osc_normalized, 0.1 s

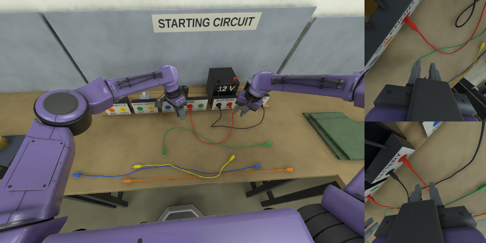R 541 -329 977, 15 7 -99, -50 -86 -14, 24. L 548 -40 976, -17 -23 -96, -83 -50 26, 24. Base. Head -5 53. Camera 124 -7 1487, 60 -5 -80, -9 -100 0

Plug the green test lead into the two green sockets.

[-0.042, -0.038, -0.003, -0.013, 0.011, -0.078, 0.49, -0.043, 0.029, -0.005, 0.007, -0.018, -0.155, 0.49, 0.000, 0.000, 0.000, 0.000, 0.000]
